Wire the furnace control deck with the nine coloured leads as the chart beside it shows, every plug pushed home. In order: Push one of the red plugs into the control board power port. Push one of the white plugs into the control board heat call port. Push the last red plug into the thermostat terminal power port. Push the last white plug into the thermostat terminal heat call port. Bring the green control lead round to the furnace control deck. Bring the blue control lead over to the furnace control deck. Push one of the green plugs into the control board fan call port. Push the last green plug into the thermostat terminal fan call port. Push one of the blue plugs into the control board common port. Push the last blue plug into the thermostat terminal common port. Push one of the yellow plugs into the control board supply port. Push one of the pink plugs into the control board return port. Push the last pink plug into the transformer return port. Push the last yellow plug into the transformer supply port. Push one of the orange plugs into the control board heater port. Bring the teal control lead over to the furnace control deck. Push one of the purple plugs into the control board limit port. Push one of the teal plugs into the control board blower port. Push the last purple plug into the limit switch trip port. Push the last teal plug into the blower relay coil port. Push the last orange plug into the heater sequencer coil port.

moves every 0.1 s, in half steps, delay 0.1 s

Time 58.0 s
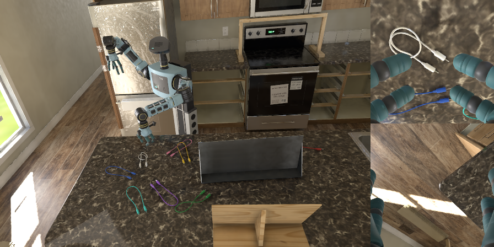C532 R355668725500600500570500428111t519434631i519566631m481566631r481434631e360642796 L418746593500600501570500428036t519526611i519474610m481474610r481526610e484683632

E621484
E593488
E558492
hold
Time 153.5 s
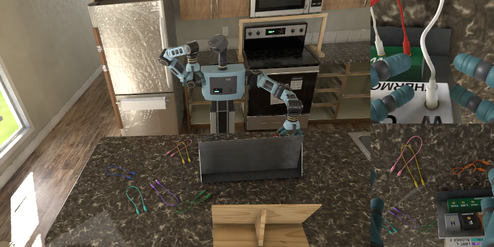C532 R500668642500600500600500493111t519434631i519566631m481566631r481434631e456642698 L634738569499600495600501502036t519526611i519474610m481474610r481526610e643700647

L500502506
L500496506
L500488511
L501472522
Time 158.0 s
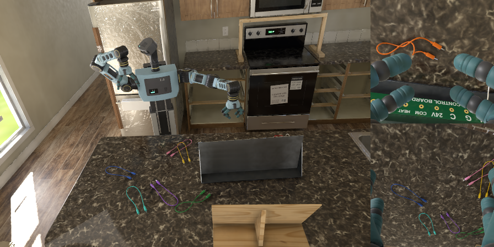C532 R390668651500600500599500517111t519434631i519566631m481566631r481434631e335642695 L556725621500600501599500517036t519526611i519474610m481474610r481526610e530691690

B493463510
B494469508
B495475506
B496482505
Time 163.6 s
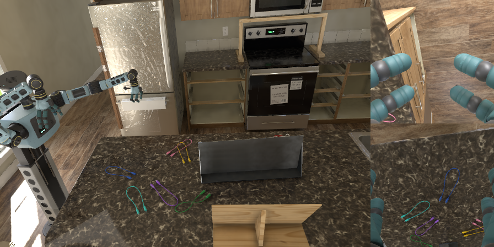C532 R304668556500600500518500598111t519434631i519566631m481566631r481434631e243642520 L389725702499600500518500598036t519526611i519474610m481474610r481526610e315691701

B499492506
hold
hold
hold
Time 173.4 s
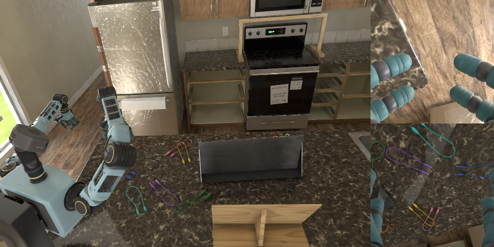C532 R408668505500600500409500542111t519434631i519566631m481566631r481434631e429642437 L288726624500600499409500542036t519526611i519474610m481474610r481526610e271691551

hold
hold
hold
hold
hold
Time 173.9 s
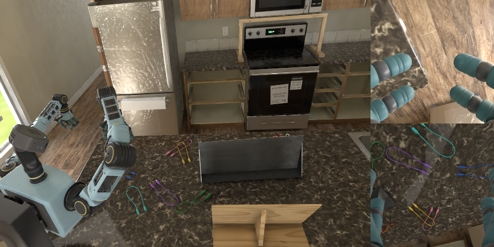C532 R408668505500600500409500542111t519434631i519566631m481566631r481434631e429642437 L288726623500600499409500542036t519526611i519474610m481474610r481526610e271691551

hold
hold
R509510489t500507500i500493500m500493500r500507500
R521522479500502500500t500512500i500488500m500488500r500512500
R540544461500504500500t500511500
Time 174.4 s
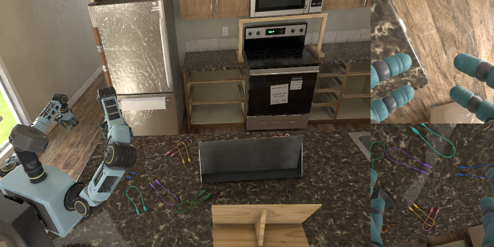C532 R408669505500600500409500542108t519438631i519563631m481563631r481437632e429643437 L288726623500600499409500542036t519526611i519474610m481474610r481526610e271691551

R557562447501506499500t500511500i500489500m500489500r500511500
R573580431501508499500t500511500i500489500m500489500r500511500
R584592423501510499500t500511496i500489498m500489498r500511498e557578418
R588598419500510497500t500511490i500489493m500489493r500511493e554592416
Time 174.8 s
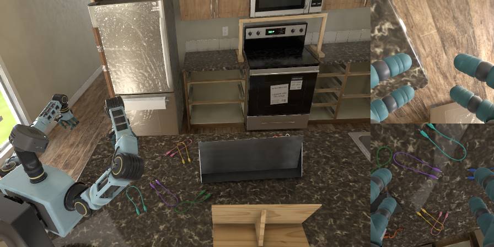C532 R418679496500600501411500545080t519453631i519549632m481549632r481451632e436649428 L288726623500600499409500542036t519526611i519474610m481474610r481526610e271691551

R590602417499510499500t500516483i500488486m500488486r500512486e543596413
R588602416499510499500t500514484i500485483m500485483r500515483e533604414
R585600419499510499500t500511488i500487485m500487485r500513485e529616424
R575590434t500504495i500490490m500490490r500510490e527620445
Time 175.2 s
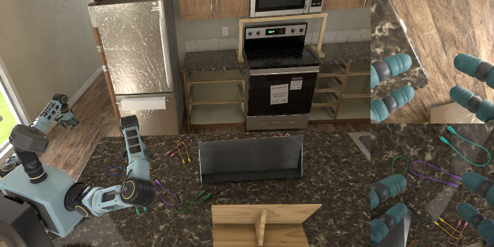C532 R433696483501600502414500551046t519471614i519533618m481533618r481467618e444665413 L288726623500600499409500542036t519526611i519474610m481474610r481526610e271691551

R563578452497506497500t500502498i500496496m500496496r500504496e521606468
R555568468i500500499m500500499r500500499e500556463
R560572483497506497500t500504498i500495499m500495499r500505499e479498459
R572582496497508497500t500501500i500499500m500499500r500501500e478476469
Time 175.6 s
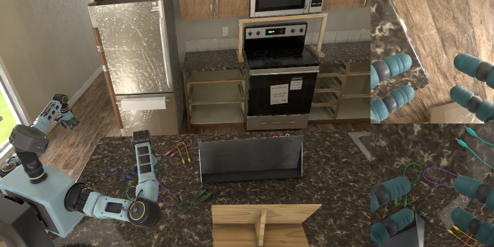C532 R444708476500600502416500553037t519474611i519527612m481527612r481473612e448683406 L289726623500600499409500542036t519526611i519474610m481474610r481526610e271691551

R585592518499510499500t500504498i500494497m500494497r500506497
R596598540499512499500t500498500i500501499m500501499r500499499
R601602557499512499500
R603604567497514500500e547648594
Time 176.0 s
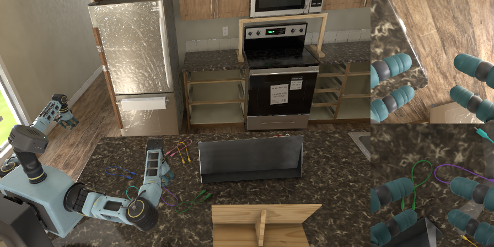C532 R456723480500600500418500557032t519476610i519524610m481524610r481476610e447683404 L288726623500600499409500542036t519526611i519474610m481474610r481526610e271691551

R600606570497514500500e533650602
R596606571497514500500e519624605
R594604573497512497500e508592605
R593602574497512497500e499574607
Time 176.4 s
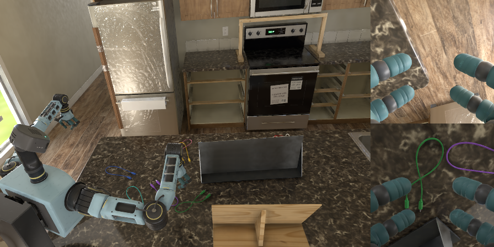C532 R473739492497600499422498563035t519474610i519525610m481525610r481474610e453704419 L289726623500600499409500542036t519526611i519474610m481474610r481526610e271691551

R594602573497512497500
R591606570499512499500
R582606560497510497500
R568604549499508496500
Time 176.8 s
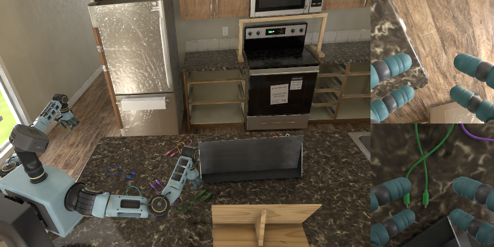C532 R488756504496600498426498568035t519474610i519526610m481526610r481474610e453715437 L288726623500600500409500542036t519526611i519474610m481474610r481526610e271691551

R548592531
R530574516500504494500
R516552504
hold
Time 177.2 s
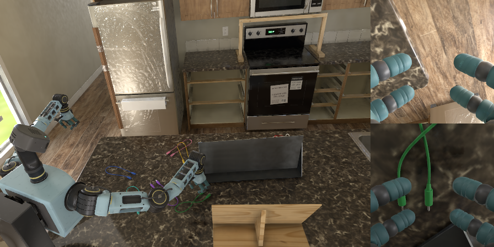C532 R495770510496600497428499570035t519474610i519526610m481526610r481474610e450718450 L288726624500600499409500542036t519526611i519474610m481474610r481526610e271691551

hold
hold
hold
hold
hold
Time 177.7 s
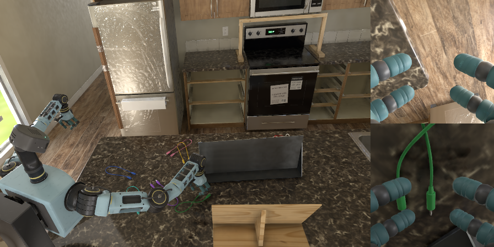C532 R496773510498600498429500570035t519474610i519526610m481526610r481474610e450719451 L288726623500600499409500542036t519526611i519474610m481474610r481526610e271691551

hold
R497498494
hold
hold
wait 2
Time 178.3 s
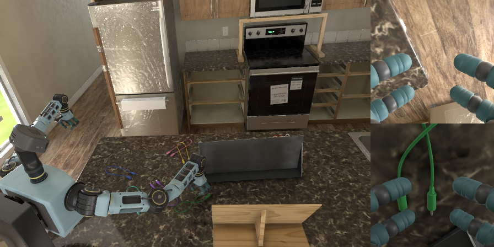C532 R496773509498600498429500570035t519474610i519526610m481526610r481474610e450719450 L288726623500600499409500542036t519526611i519474610m481474610r481526610e271691551

R500518500500502500500t500504499i500496499m500496499r500504499
R501538501
R501552501
R501554501500502500500t500505500i500494500m500494500r500506500
R501544501t500505500i500495500m500495500r500505500
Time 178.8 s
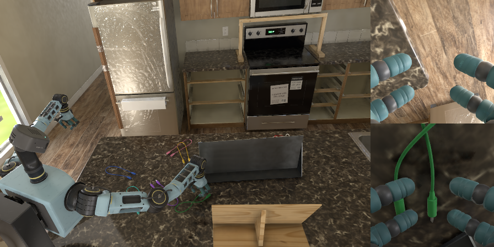C532 R496777510497600497429500571028t519478609i519522609m481522609r481478609e449720452 L288726623500600499409500542036t519526611i519474610m481474610r481526610e271691551

R500532500t500505500i500495500m500495500r500505500
R499518499t500505500i500495500m500495500r500505500
Rt500505500i500495500m500495500r500505500
Rt500505500i500495500m500496501r500504501
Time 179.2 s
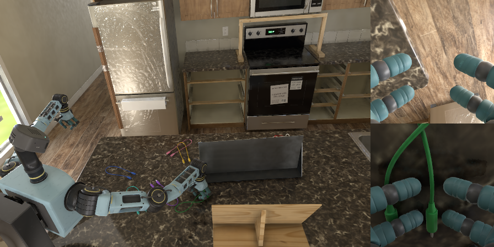C532 R497783510498600498430500571017t519484609i519517609m481517609r481484608e448721454 L288726623500600499409500542036t519526611i519474610m481474610r481526610e271691551

Rt500505500i500495500m500496501r500504501
Rt500505500i500495500m500496501r500504501
Rt500505500i500495500m500501501r500499501
Rt500505500i500495500
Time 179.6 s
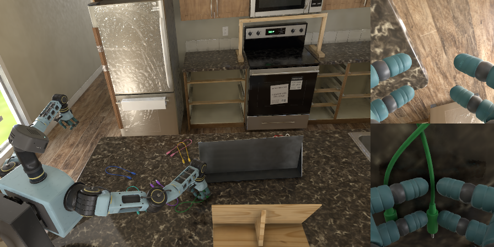C532 R497783510498600498430500571004t519490609i519511609m481512608r481488608e448722454 L288726623500600499409500542036t519526611i519474610m481474610r481526610e271691551

Rt500505500i500495500
Rt500505500i500495500
Rt500501500i500499500
Rt500505496i500491494m500492496r500508496
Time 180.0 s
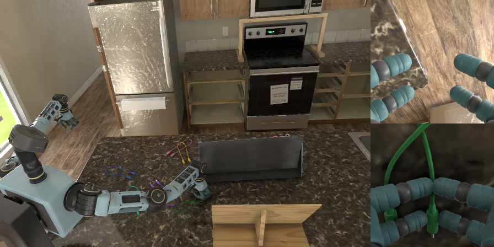C532 R497783510498600498430500571000t519494609i519508609m481513608r481487608e448722454 L288726623500600499409500542036t519526611i519474610m481474610r481526610e271691551

Rt500510491i500484486m500484488r500516488
Rt500513486i500480479m500480482r500520482
Rt500513488i500481481m500481484r500519484
Rm500482485r500518485
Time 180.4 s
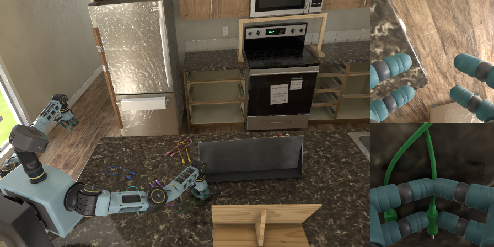C532 R497783510498600498430500571000t519496607i519506608m481510606r481490606e448722454 L288726623500600499409500542036t519526611i519474610m481474610r481526610e271691551

Rt500512490
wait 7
R499498496
R497486494
R493462490
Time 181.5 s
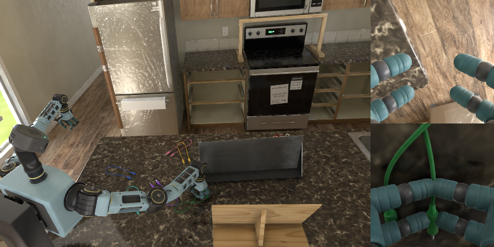C532 R497783510498600498430500571000t519496607i519506607m481510606r481490606e448722454 L288726623500600499409500542036t519526611i519474610m481474610r481526610e271691551

R490432484501498499500
R482400479506494497500m500482484r500518484
R475378472509488494500
R469362469513482490500
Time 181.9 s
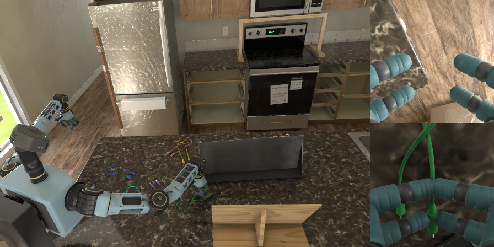C532 R495773508499600499429500570000t519496607i519506608m481510607r481490607e450720448 L288726623500600499409500542036t519526611i519474610m481474610r481526610e271691551

R466354469516476487500
R462352473520474486500
R459352479521474485500
R455354488524474485500
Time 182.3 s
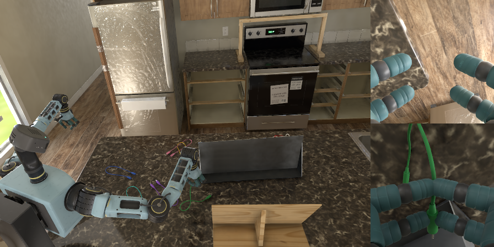C532 R491750505507599509421500561000t519496607i519506608m481510607r481490607e453714434 L288726623500600499409500542036t519526611i519474610m481474610r481526610e271691551

R452356497528476483500
R449358502531476483500
R448358507534478483500
R448360510534478483500
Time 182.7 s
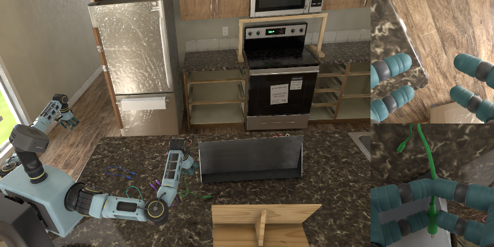C532 R484727505515596525413500550000t519496607i519506608m481510607r481490607e454706425 L288726623500600499409500542036t519526611i519474610m481474610r481526610e271691551

R448360512537478483500
R446358514537478483500e501488504
R446358514537478486500
R448358515538478488500
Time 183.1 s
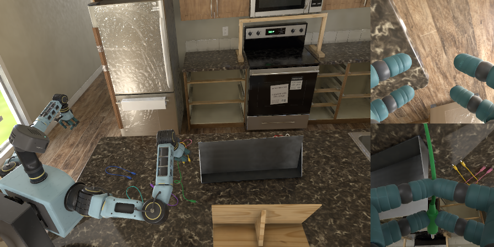C532 R476705508519587545408500539000t519496607i519506608m481510607r481490607e454701421 L288726623500600499409500542036t519526611i519474610m481474610r481526610e271691551

R448358515538478488500
R448358515540480489500
R446360517540480489500
R448366515538480490500
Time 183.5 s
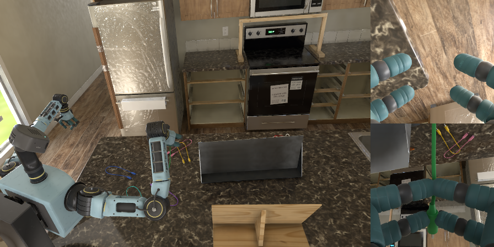C532 R468682511519575564404499528000t519496607i519506608m481510607r481490607e455700426 L288726623500600499409500542036t519526611i519474610m481474610r481526610e271691551

R452376514534482492500
R462400510528484495500
R472426508521488496500
R482456504
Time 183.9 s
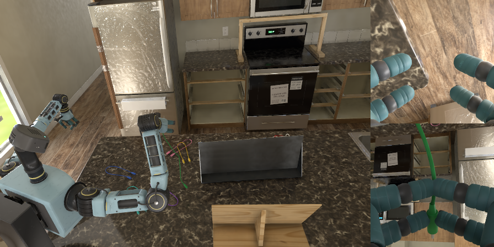C532 R461663513515562577402499519000t519496607i519506608m481510607r481490607e455697435 L288726623500600499409500542036t519526611i519474610m481474610r481526610e271691551

hold
R496490499
Rt500512489i500481482
hold
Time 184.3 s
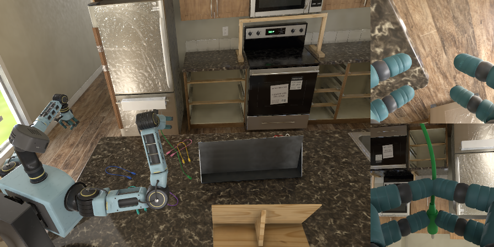C532 R459659514513558580401499517000t519496608i519506608m481510607r481490607e455696437 L288726623500600499409500542036t519526611i519474610m481474610r481526610e271691551

hold
hold
hold
hold
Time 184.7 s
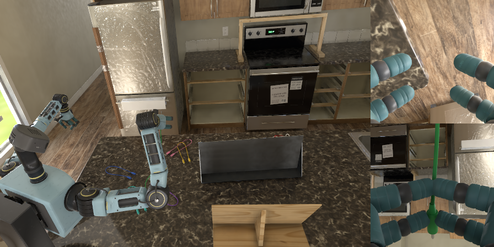C532 R459659514513558580401499517000t519496608i519506608m481510607r481490607e455696438 L288726623500600499409500542036t519526611i519474610m481474610r481526610e271691551

hold
hold
hold
hold
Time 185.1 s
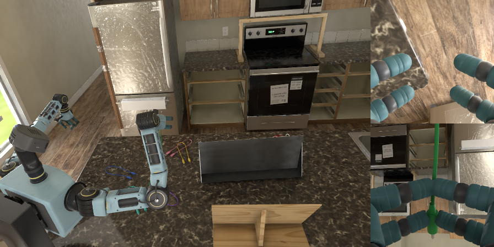C532 R459659514513558580401499517000t519496608i519506608m481510607r481490607e455696438 L288726623500600499409500542036t519526611i519474610m481474610r481526610e271691551

hold
hold
hold
hold
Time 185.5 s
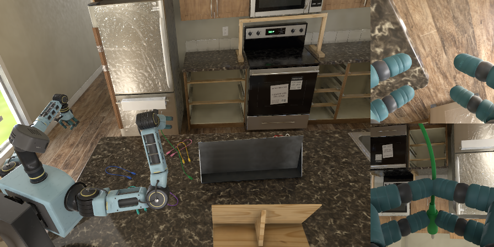C532 R459659514513558580401499517000t519496608i519506608m481510607r481490607e455696438 L288726623500600499409500542036t519526611i519474610m481474610r481526610e271691551

hold
hold
hold
hold
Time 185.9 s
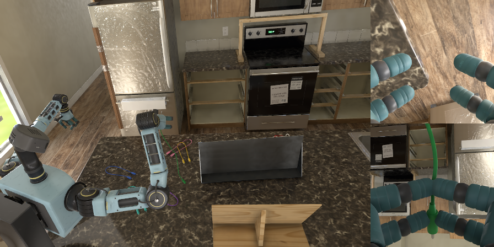C532 R459659514513558580401499517000t519495608i519506608m481510607r481490607e455696438 L288726623500600499409500542036t519526611i519474610m481474610r481526610e271691551

hold
hold
hold
hold
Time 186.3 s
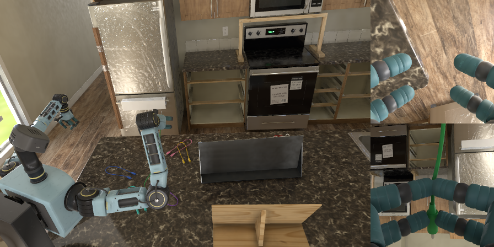C532 R459659514513558580401499517000t519495608i519506608m481510607r481490607e455696438 L288726623500600499409500542036t519526611i519474610m481474610r481526610e271691551

Rt500513488
hold
hold
hold
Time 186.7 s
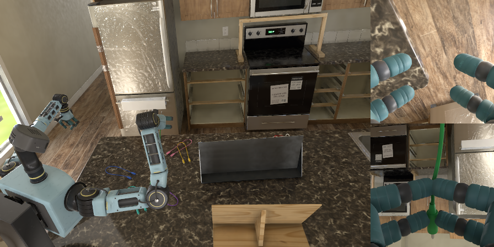C532 R459659514513558580401499517000t519495608i519506608m481510607r481490607e455696438 L288726623500600499409500542036t519526611i519474610m481474610r481526610e271691551

hold
hold
hold
hold
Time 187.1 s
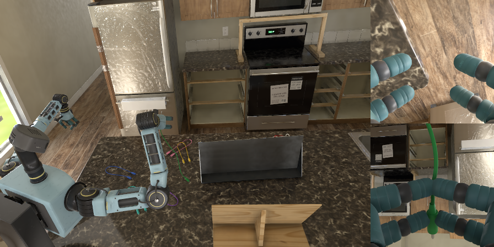C532 R459659514513558580401499517000t519495608i519506608m481510607r481490607e455696438 L288726623500600499409500542036t519526611i519474610m481474610r481526610e271691551

hold
hold
hold
hold
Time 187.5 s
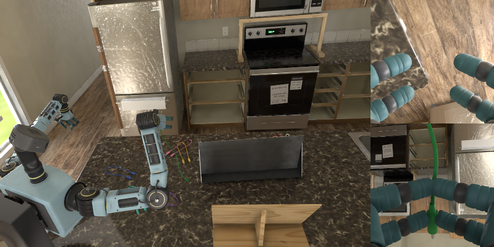C532 R459659514513558580401499517000t519495608i519506608m481510607r481490607e455696438 L288726623500600499409500542036t519526611i519474610m481474610r481526610e271691551

hold
hold
hold
hold
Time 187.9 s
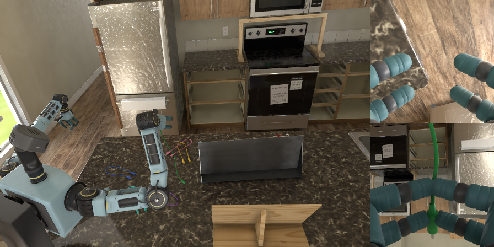C532 R459659514513558580401499517000t519495608i519506608m481510607r481490607e455696438 L288726623500600499409500542036t519526611i519474610m481474610r481526610e271691551

hold
hold
hold
hold
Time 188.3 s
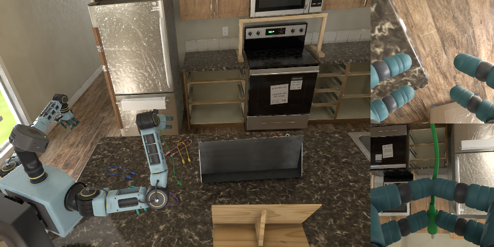C532 R459659514513558580401499517000t519495608i519506608m481510607r481490607e455696438 L288726623500600499409500542036t519526611i519474610m481474610r481526610e271691551

hold
hold
hold
hold
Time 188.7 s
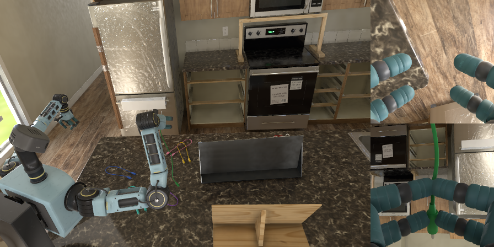C532 R459659514513558580401499517000t519495608i519506608m481510607r481490607e455696438 L288726623500600499409500542036t519526611i519474610m481474610r481526610e271691551

hold
hold
hold
hold
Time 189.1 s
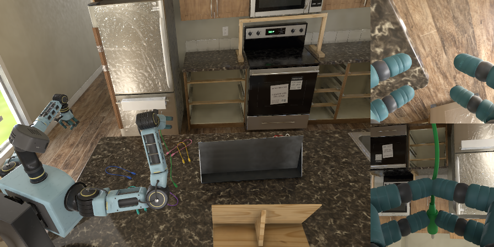C532 R459659514513558580401499517000t519495608i519506608m481510607r481490607e455696438 L288726623500600499409500542036t519526611i519474610m481474610r481526610e271691551

hold
hold
hold
hold
